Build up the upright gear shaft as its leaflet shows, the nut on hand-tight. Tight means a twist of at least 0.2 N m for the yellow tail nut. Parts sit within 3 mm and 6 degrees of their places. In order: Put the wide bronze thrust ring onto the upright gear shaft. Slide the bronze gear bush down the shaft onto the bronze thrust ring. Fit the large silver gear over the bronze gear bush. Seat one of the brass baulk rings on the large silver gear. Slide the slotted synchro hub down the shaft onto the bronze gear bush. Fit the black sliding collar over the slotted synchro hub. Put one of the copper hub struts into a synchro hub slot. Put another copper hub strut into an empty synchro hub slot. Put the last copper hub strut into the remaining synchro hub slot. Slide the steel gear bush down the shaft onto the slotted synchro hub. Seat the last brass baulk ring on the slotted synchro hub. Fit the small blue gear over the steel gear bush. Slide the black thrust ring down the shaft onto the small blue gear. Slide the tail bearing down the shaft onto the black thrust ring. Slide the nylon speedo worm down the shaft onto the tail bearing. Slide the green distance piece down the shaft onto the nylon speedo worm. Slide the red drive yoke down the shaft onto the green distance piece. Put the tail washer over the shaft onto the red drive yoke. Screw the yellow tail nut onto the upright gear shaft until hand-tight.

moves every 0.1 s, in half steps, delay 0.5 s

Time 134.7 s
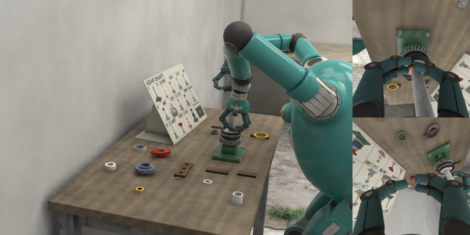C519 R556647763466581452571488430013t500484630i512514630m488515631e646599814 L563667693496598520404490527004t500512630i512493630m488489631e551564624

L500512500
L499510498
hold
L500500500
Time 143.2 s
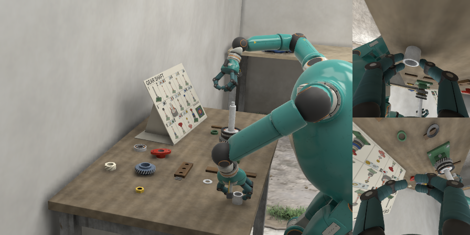C519 R556647763466581452571488430013t500484630i512514630m488515631e646599814 L557689600529581551405515529029t500524645i512477646m488479646e594595547

L500480500t500494499
L500460506
L500444527
L501434552
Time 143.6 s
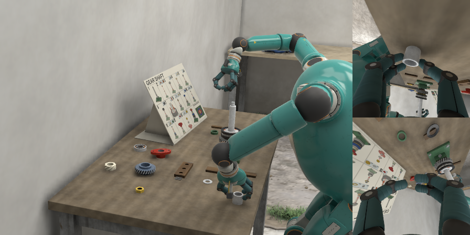C519 R556647763466581452571488430013t500484630i512514630m488515631e646599814 L557689600529581551405516529026t500523645i512477647m488481646e594595547

L503436572
L503442585
L503446587500500500500
L503448587
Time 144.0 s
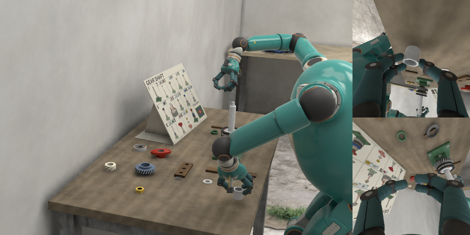C519 R556647763466581452571488430013t500484630i512514630m488515631e646599814 L557683601529581551405515529026t500523645i512477647m488483645e597594546

L503448587
L503446587
L504446589
L501448587i500508498m500501500
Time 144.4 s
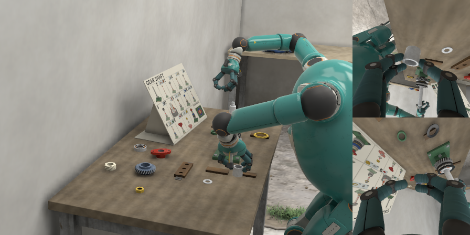C519 R556647763466581452571488430013t500484630i512514630m488515631e646599814 L558670618529581551405515529025t500523645i512477647m488483645e597593547

L501446587
L503446587499500498500
L503446587e435474553
L501448587
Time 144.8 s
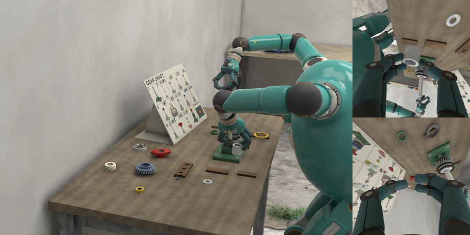C519 R556647763466581452571488430013t500484630i512514630m488515631e646599814 L559658637528581551405515529025t500523645i512477647m488483645e589592550

L501446587
L503448587
L502448589
L502452589
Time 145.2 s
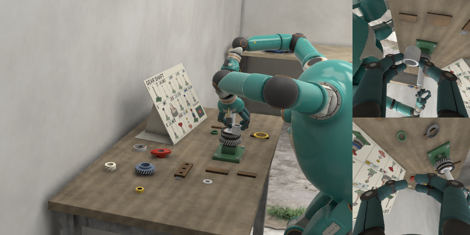C519 R556647763466581452571488430013t500484630i512514630m488515631e646599814 L559646657529581550406516529025t500523645i512477647m488483646e574590557

L503466593
L503484593e463472586
L503500579
L502506556
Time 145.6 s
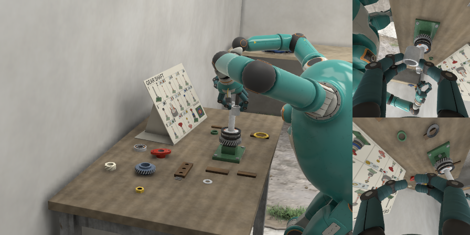C519 R556647763466581452571488430013t500484630i512514630m488515631e646599814 L560635676529581551406516529025t500523645i512477647m488483646e561583571

L500506527
hold
hold
hold
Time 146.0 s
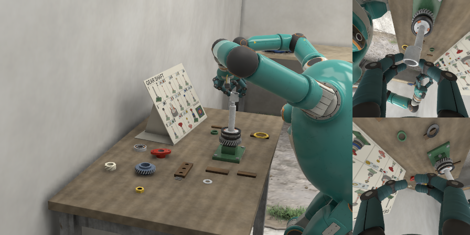C519 R556647763466581452571488430013t500484630i512514630m488515631e646599814 L561629696530581551406517529025t500523645i512477647m488483646e552577590

L500512500502500499500
L498524499504500499500
L498530499505500496500
L498528499505500496500
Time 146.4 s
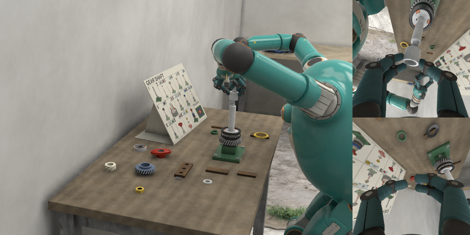C519 R556647763466581452571488430013t500484630i512514630m488515631e646599814 L561630702530581551406516529025t500523645i512477647m488483646e549576597

L500528500
L500530500
L500542500
L500556500
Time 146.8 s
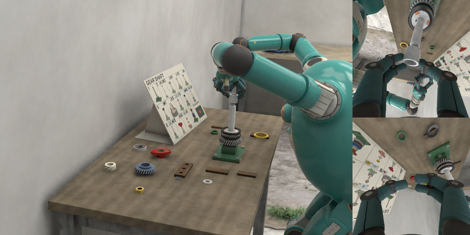C519 R556647763466581452571488430013t500484630i512514630m488515631e646599814 L561633702530580553406516529025t500523645i512477647m488483646e548577597

L500566500
L500566500
L500564500
L500558500e491514511
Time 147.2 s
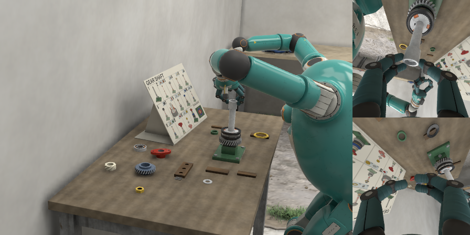C519 R556647763466581452571488430013t500484630i512514630m488515631e646599814 L561640702531578554406517529025t500523645i512477647m488483646e547581596

L502544499e493512511
L500526500e495508506
L499514498
hold
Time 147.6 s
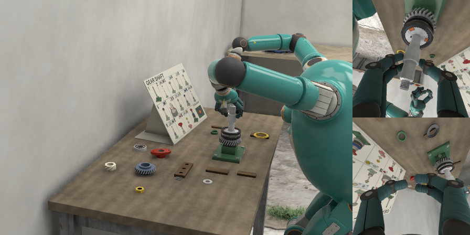C519 R556647763466581452571488430013t500484630i512514630m488515631e646599814 L561654702531578554406517530025t500523645i512477647m488483646e544587598

hold
hold
hold
Rt500494507i500507507m500506506
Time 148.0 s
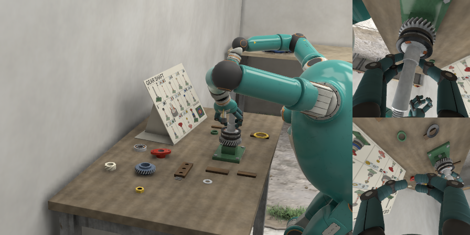C519 R556647763466581452571488430013t500484630i512514630m488515631e646599814 L561662702531578554406517530025t500523645i512477647m488483646e542590600

Rt500475516i500525516m500524515
Rt500457517i500541517m500541517
Rt500451510i500548510m500548510
Rt500465502
Rt500479497i500523497m500523497
Ri500511498m500511498 Lt500494498m500500501
